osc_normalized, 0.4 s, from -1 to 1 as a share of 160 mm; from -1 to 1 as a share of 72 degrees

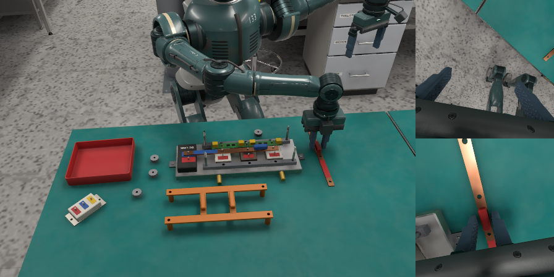R 526 78 20, 0 1 -100, 36 93 1, 25. L 360 340 198, 0 -1 -100, 8 -100 1, 110. Base. Camera 1143 -520 780, -69 27 -67, 40 92 -4

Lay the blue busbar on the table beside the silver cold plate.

[-0.001, -0.001, 0.090, 0.000, 0.000, 0.000, 0.55, 0.000, 0.000, 0.000, 0.000, 0.000, 0.000, -1.00, 0.000, 0.000, 0.000]
